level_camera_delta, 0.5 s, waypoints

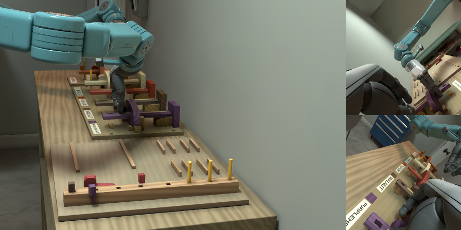R -129 357 1283, -1 100 4, -29 -4 96, 15, tips 15 26 125, 15 68 125, 6 43 74. L -138 260 1449, 19 85 -49, -31 53 79, 5, tips 16 -37 125, 21 -56 125, 4 -57 125. Base. Camera 424, 1 28 96, 100 -4 0

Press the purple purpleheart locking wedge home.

R482511517500501500501t500500500i500500500m500500500 L500500500500500500501t500500500i500500500m500500500
